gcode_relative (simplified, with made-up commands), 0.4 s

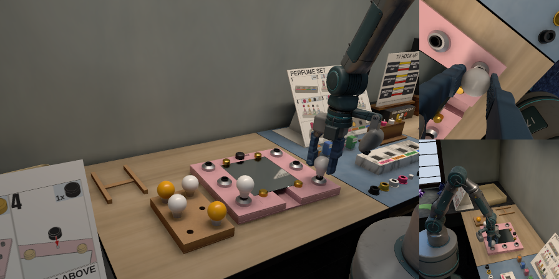R 420 -94 82, 0 1 -100, -92 -39 0, 41. Base. Camera -196 572 514, 83 -40 -39, -42 -91 4

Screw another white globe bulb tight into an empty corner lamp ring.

G91 G1 X0.2 Y16.0 Z-0.8 A0.0 B0.1 C-43.1 S31.5
